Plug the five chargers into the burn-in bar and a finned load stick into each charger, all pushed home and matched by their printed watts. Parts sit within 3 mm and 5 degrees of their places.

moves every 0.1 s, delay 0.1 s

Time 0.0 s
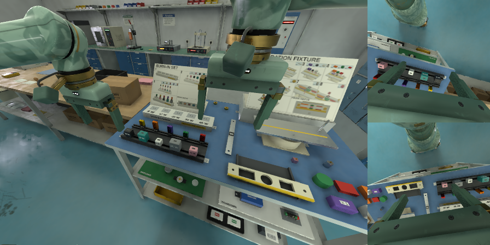C539 R527543305500600500404500529110e587495265 L441561322500600500404500529110e380516284

hold
B501500500
B504501499
R500500500 L500500500 B507503498
L500500501 B510504497
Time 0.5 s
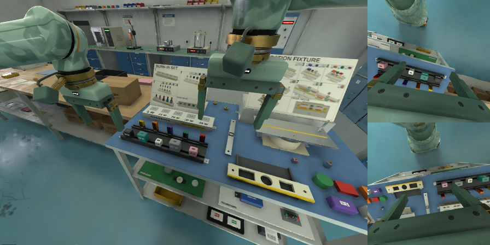C539 R527543305500600500404500529110e587495265 L441561322500600500404500529110e380516284

B514504497
B517505496
B520507495
B522507495
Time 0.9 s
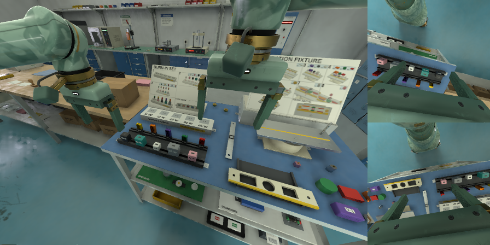C539 R527543305500600500404500529110e586495265 L440561322500600500404500529110e380516283

B524508495
B525508494
B526508494
B526508494
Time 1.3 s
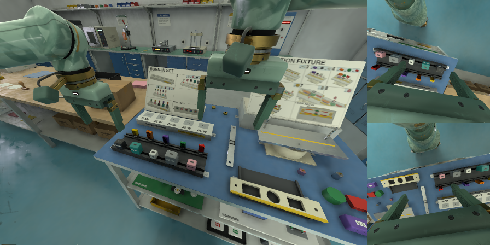C539 R527543305500600500404500529110e587495264 L441561322500600500404500529110e380516283

B526508494
B525508494
B523508494
B521507495
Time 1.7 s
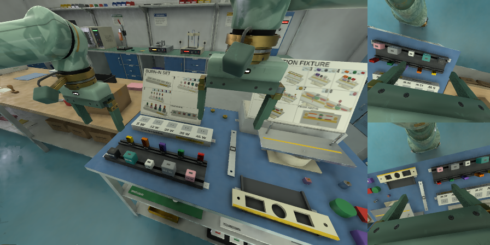C539 R527543305500600500404500529110e587495264 L440561322500600500404500529110e380516283

B519506496
B517506496
B514505496
B510503498
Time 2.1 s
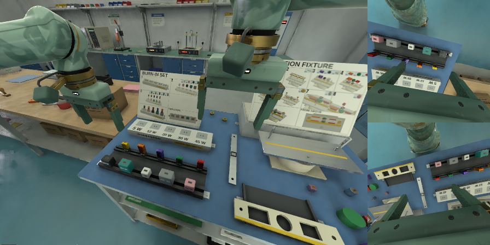C539 R527543305500600500404500529110e587495265 L440561322500600500404500529110e380516283

B506502499
hold
hold
hold
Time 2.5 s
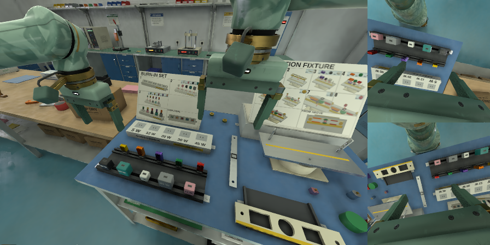C539 R527543305500600500404500529110e587495265 L441561322500600500404500529110e380516284

hold
R510503497 L504506498500500500460
R521507493 L509514494500500500460e501509507
R535511490 L517525491500500500460e504514513
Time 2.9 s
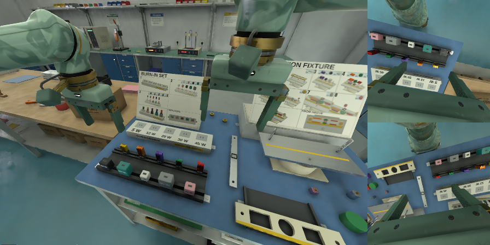C539 R530544304500600500404500529110e589495265 L442563321500600500404500529089e381517285

R545514487 L522535489500500500472e506512515
R549516486 L525540487
R549516486 L526541486
R547515486 L525542486
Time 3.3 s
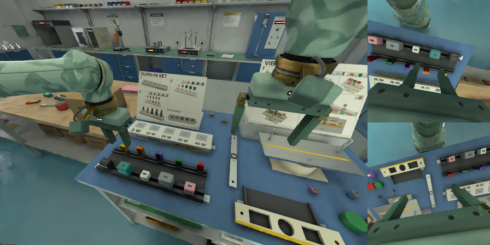C539 R549551298500600500404500529110e604499257 L451579317499600500404499528046e383521291

R544514487 L524542486
R533510490 L521541487
R521506493 L518539490
R510503497 L513533493
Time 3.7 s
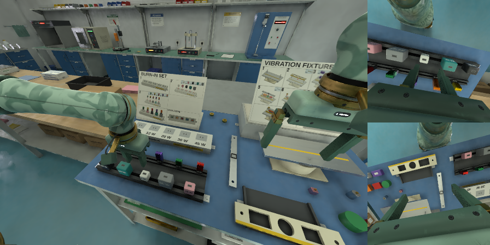C539 R565557293500600500404500529110e617505246 L461597311499600500404499528046e391524301

R503501499 L508527495
L503519497501499499500
L501512499
L500505500
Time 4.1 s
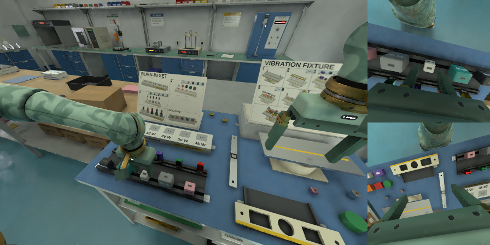C539 R567557293500600500404500529110e619506244 L464607309499600500404499528046e396529306

L500501500500500500500
hold
hold
L499507501
L499514503
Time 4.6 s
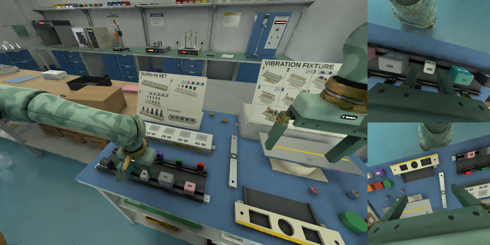C539 R567557293500600500404500529110e619506244 L464608310499600500404499528046e396530306

L499515502
L500512500
L500510499
L500507500
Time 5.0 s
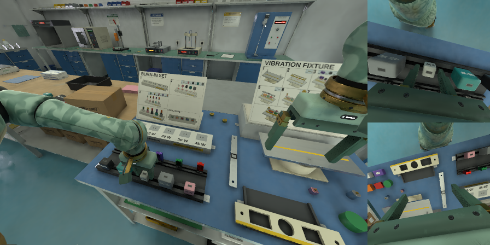C539 R567557293500600500404500529110e619506244 L464614310499600500404499528046e397533307

L500504500
hold
hold
L500499499500500500460
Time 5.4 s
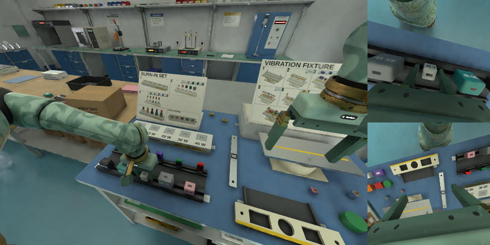C539 R567557293500600500404500529110e619506244 L464617310499600500404499528046e397535308

L500499499500500500460
L500499499500500500462
hold
hold
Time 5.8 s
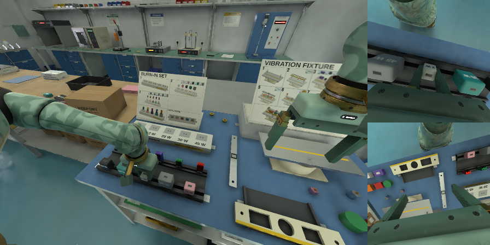C539 R567557293500600500404500529110e619506244 L464617310499600500404499528029e397535308

hold
L499491500
L499481500
L499468503
L497458508
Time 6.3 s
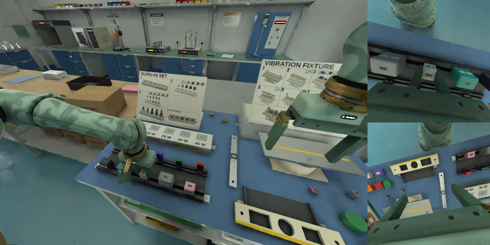C539 R567557293500600500404500529110e619506244 L464611310500600500404499528029e396533307

L493459519
L489465531
L486475541
L484485546
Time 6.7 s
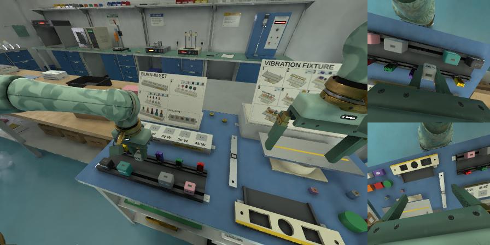C539 R567557293500600500404500529110e619506244 L461596319500600500404500528029e392525302

L484493548
L483498549e505499504
L483500549
L483501549
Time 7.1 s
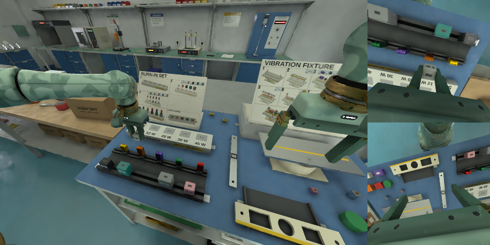C539 R566557293500600500404500529110e619506244 L453592342500600499404500527029e393525303

L483501549
L483502550502500500500
L484504550
L485506549
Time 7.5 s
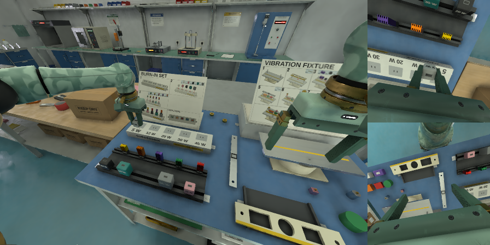C539 R566557293500600500404500529110e619506244 L445593363500600499404500527029e399527308

L487509546
L490512541
L494518530
L498521517
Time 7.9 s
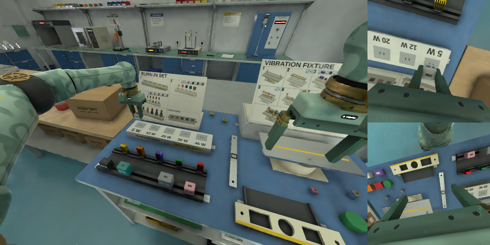C539 R566557293500600500404500529110e619506244 L440597381500600499404500527029e411532315

L500518507
L501513502
hold
L500502499
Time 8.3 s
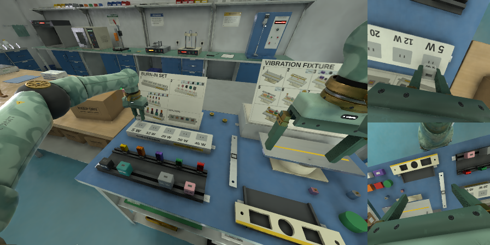C539 R566557293500600500404500529110e619506244 L440604385499600500404499527029e416537318

hold
hold
hold
L497504499
L494508498
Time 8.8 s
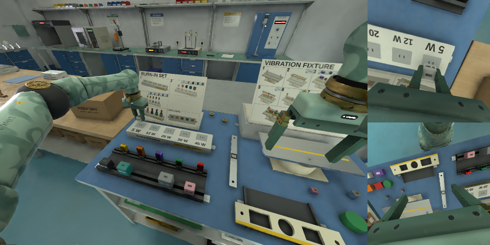C539 R566557293500600500404500529110e619506244 L440604384499600500404499527029e416537318

L495508498
L498507499
L500508499
L500509499
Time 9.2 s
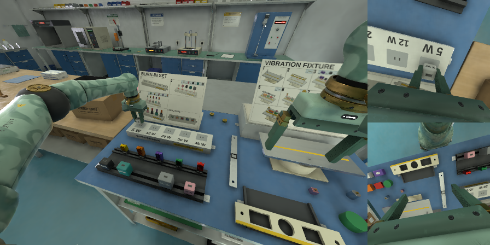C539 R566557293500600500404500529110e619506244 L438608384499600500404499527029e415539317

L500506499
hold
hold
hold
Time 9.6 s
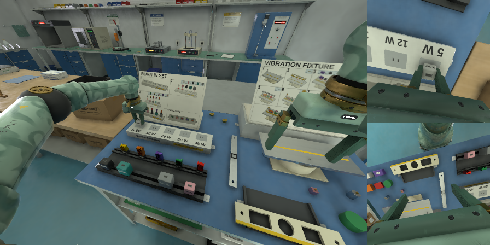C539 R566557293500600500404500529110e619506244 L438610384499600500404499527029e415540317

L500506499
L500510500
L500511500
L500513499
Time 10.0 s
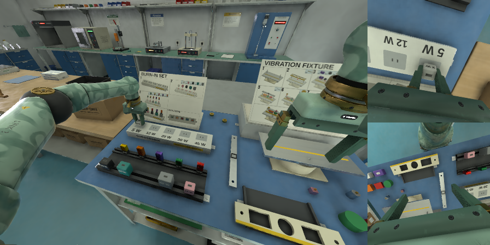C539 R566557293500600500404500529110e619506244 L438611384499600500404499527029e415541318

L500512499
L500509499
L500509499500501500500
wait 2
L500503499e500497500
